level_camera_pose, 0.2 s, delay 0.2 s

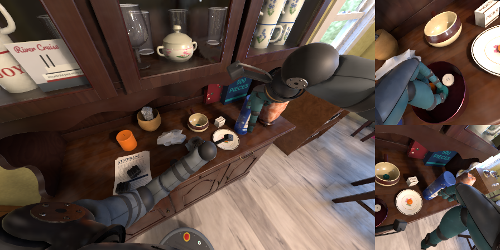R 201 272 297, 0 100 0, 33 0 94, 96, tips 15 -12 123, 21 106 124, 4 106 125, -13 107 122, -28 104 102. L 60 537 330, 14 99 6, 41 0 -91, 4, tips 15 -31 125, 16 -56 126, 7 -43 69, -10 -40 61, -21 -40 54. Camera 559, 0 72 69, 100 0 0
R550568324500600500533500594096t500500500i500500500m500500500r500500500l500500500 L515634333514599506541500409004t500500500i500500500m500500500r500500500l500500500

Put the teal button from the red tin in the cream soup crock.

L515632332514599506541500409000t501490497i501509497m500500497r500500498l500500498
